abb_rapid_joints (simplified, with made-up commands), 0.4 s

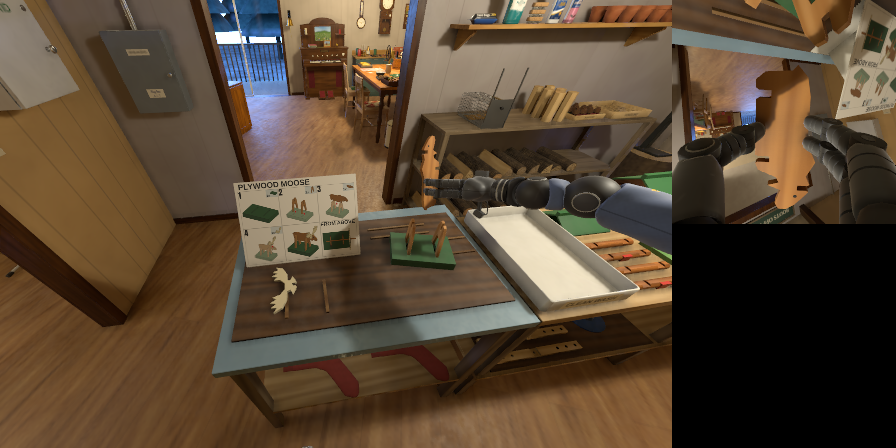R joints 79 67 -85 114 -19 -1 8, 862 -210 274, 63 69 -36, -66 72 23, 50, tips 0 -36 177, 15 35 178, -15 37 178. Torso joints 724. Base. Head 9 41. Camera 139 5 698, 74 12 -66, 16 -99 -1
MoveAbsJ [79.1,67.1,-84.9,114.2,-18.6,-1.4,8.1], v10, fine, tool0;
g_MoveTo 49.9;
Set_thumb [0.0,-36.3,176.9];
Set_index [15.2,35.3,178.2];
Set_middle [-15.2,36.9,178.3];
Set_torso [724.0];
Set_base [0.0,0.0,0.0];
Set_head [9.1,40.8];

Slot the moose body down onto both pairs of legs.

MoveAbsJ [72.7,69.0,-82.8,122.9,-8.7,-20.1,23.9], v100, fine, tool0;
g_MoveTo 35.1;
Set_thumb [0.0,-9.4,168.0];
Set_index [15.2,14.3,172.2];
Set_middle [-15.2,15.9,172.4];
Set_head [9.0,40.8];
